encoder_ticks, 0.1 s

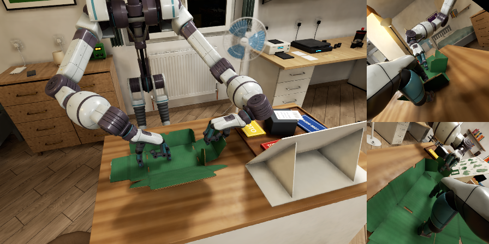R joints 59 27 -57 77 82 -66 -62, 732 -36 22, 15 1 -99, -4 100 0, 66, tips 21 -1 153, 21 117 155, 9 54 93. L joints 48 29 -24 63 96 -88 -82, 721 218 43, -1 -38 -92, 0 92 -38, 10, tips 23 -33 151, 25 -74 151, 9 -54 88. Torso joints 565. Base. Camera 1359 -29 640, -80 16 -57, 23 97 -5
2722,2360,1398,2922,2979,1298,1345,66,21,-1,153,21,117,155,9,54,93,2590,2379,1775,2769,3142,1043,1113,10,23,-33,151,25,-74,151,9,-54,88,565,0,0,2048

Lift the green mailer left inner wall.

2718,2357,1394,2910,2974,1302,1337,51,26,9,154,24,107,156,9,54,93,2598,2379,1764,2777,3148,1051,1123,32,22,-20,153,21,-93,155,9,-54,92,563,0,0,2048
